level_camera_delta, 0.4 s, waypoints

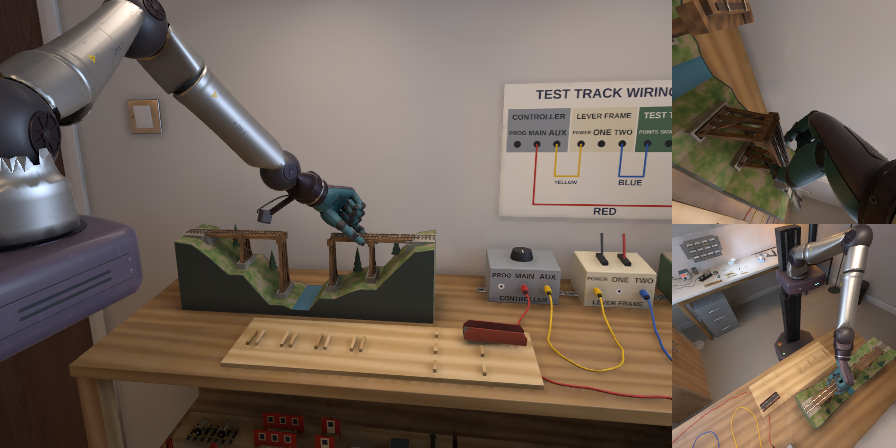R 40 349 1132, 68 72 -13, 18 1 98, 21, tips 15 22 125, 15 69 126, 7 45 63, -10 43 56, -22 42 51. Base. Camera 506, -1 27 96, 100 3 0

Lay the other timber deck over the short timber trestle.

R500500500500500500514t500491500i500512500m500498506r500499504l500498504 B500500500
